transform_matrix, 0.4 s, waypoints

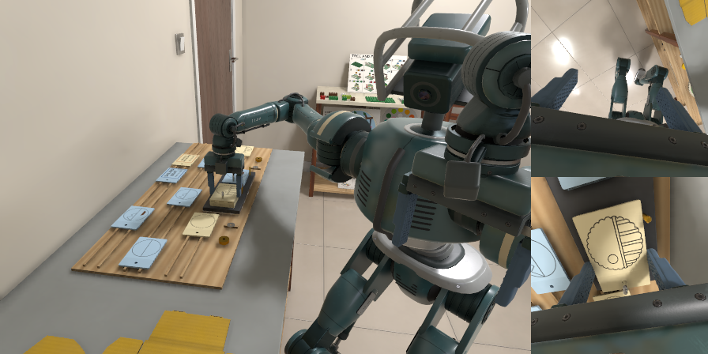R 233 -480 55, 0 1 -100, -70 72 0, 73. L 357 215 309, 0 0 -100, 0 -100 0, 110. Base. Camera 717 336 560, -55 -71 -43, -79 61 2
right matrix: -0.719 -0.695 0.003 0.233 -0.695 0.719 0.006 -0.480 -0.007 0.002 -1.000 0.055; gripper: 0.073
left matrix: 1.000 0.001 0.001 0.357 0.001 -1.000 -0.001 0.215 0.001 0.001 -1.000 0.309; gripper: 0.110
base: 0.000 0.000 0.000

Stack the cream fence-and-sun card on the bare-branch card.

right matrix: -0.718 -0.696 0.005 0.233 -0.696 0.718 0.007 -0.480 -0.008 0.001 -1.000 0.054; gripper: 0.084
left matrix: 1.000 0.001 0.000 0.357 0.001 -1.000 0.000 0.215 0.000 0.000 -1.000 0.309
